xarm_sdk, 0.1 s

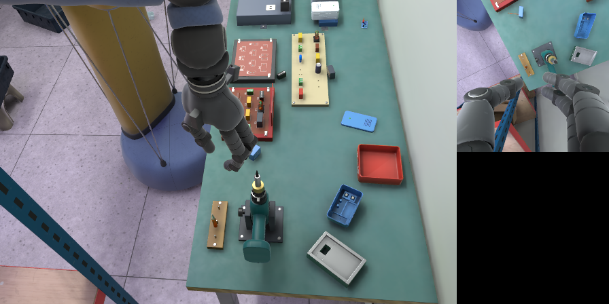R 795 -472 1096, -1 0 -100, 100 3 -1, 34, tips 0 -29 177, 15 27 178, -15 27 178. Base. Camera 1122 -799 1712, -41 43 -80, 81 57 -10
arm.set_servo_cartesian([794.8, -471.6, 1096.1, -179.5, -0.2, 91.9])
arm.set_gripper_position(190)
arm.move_thumb(0.0, -29.1, 176.6)
arm.move_index(15.2, 27.4, 178.0)
arm.move_middle(-15.2, 27.4, 178.0)
base.move(0.0, 0.0, 0.0)

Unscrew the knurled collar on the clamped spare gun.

arm.set_servo_cartesian([800.1, -467.6, 1094.3, -179.5, -0.2, 91.9])
arm.set_gripper_position(169)
arm.move_thumb(0.0, -26.1, 176.6)
arm.move_index(15.2, 25.4, 178.0)
arm.move_middle(-15.2, 25.4, 178.0)
